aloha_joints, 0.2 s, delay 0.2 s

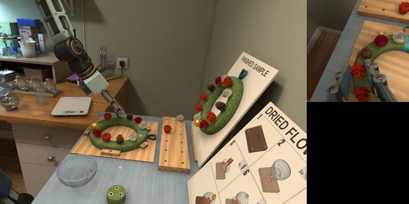R joints -46 39 -32 131 -30 -23 -134, 522 134 52, 56 11 -82, 19 -98 0, 28. Torso joints 395. Camera 415 -603 410, 30 87 -40, 95 -29 7
[-0.804, 0.673, -0.566, 2.295, -0.524, -0.407, -2.337, 0.21, 0.395]

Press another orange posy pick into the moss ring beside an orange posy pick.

[-0.801, 0.769, -0.561, 2.271, -0.488, -0.470, -2.336, 0.12, 0.395]
